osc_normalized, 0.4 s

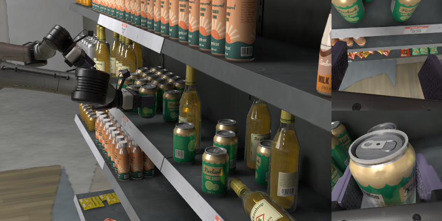R 651 -58 103, 100 7 -7, 7 -100 -6, 65. L 488 170 183, 70 -10 -71, -21 -98 -7, 94. Base. Camera 145 -1703 546, 32 91 -27, 94 -33 0

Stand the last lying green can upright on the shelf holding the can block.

[0.071, 0.012, -0.125, -0.050, -0.037, 0.034, -0.18, 0.000, 0.000, 0.000, 0.000, 0.000, 0.000, -1.00, 0.000, 0.000, 0.000]
